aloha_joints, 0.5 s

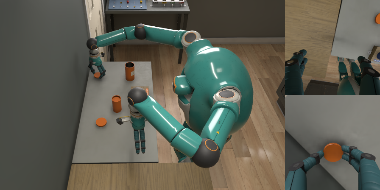R joints 77 60 -66 55 88 -83 -127, 579 -418 24, -1 0 -100, -74 68 0, 43, tips 0 -29 144, 12 30 146, -12 31 146. L joints 94 77 -61 111 -74 100 -33, 420 255 228, 0 0 -100, 0 -100 0, 126, tips 0 75 145, 12 -74 147, -12 -74 147. Torso joints 473. Base. Camera 521 887 1119, -13 -69 -71, -98 17 1
[1.645, 1.351, -1.058, 1.930, -1.295, 1.739, -0.579, 1.00, 0.000, 0.075, 0.145, 0.012, -0.074, 0.147, -0.012, -0.074, 0.147, 1.338, 1.053, -1.150, 0.967, 1.542, -1.452, -2.208, 0.34, 0.000, -0.029, 0.144, 0.012, 0.030, 0.146, -0.012, 0.031, 0.146, 0.473, 0.000, 0.000, 0.000]

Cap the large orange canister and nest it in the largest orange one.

[1.646, 1.352, -1.057, 1.931, -1.295, 1.740, -0.578, 1.00, 0.000, 0.075, 0.145, 0.012, -0.074, 0.147, -0.012, -0.074, 0.147, 1.410, 1.117, -1.159, 1.282, 1.566, -1.525, -1.929, 0.22, 0.000, 0.005, 0.130, 0.012, 0.001, 0.136, -0.012, 0.002, 0.137, 0.472, 0.000, 0.000, 0.000]
